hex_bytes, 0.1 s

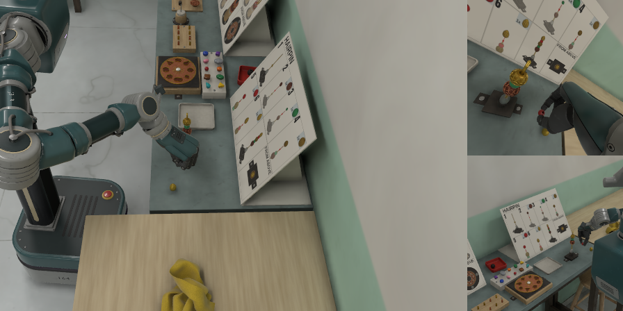R -50 1009 853, 0 100 0, 98 0 -17, 3, tips 15 33 124, 16 58 126, 7 45 65, -10 41 58, -21 41 53. Base. Camera 1069, 6 75 66, 100 -8 0

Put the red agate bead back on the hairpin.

8427F56ED8067F7877FEA800800800800800800800800800800800800800800800800800800
